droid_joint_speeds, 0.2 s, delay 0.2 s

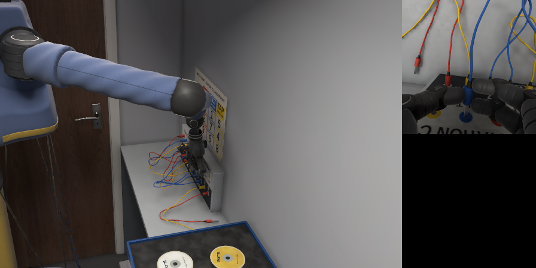R joints 85 48 -110 105 -67 -15 62, 715 -309 160, 9 -2 -100, 12 99 -1, 7, tips 0 -17 158, 15 13 160, -15 13 160. Torso joints 946. Base. Camera -64 -1661 1144, 45 77 -45, 88 -48 6

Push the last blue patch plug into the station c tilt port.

[0.00, -0.02, 0.01, -0.06, 0.00, 0.03, -0.04, 1.00, 0.000, 0.000, 0.000, 0.000, 0.000, 0.000, 0.000, 0.000, 0.000, 0.000, 0.000, 0.000, 0.00]
